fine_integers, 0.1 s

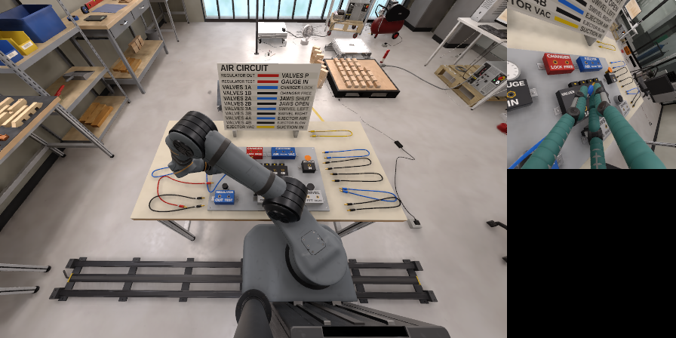R 485 207 168, 47 -73 -50, 27 -42 86, 15. Base. Head 0 57. Camera 11 171 816, 54 0 -84, 0 -100 0
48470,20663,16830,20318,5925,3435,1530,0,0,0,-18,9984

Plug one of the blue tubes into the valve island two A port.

48419,20538,16890,20332,5926,3456,0,4,-533,15,-24,9985
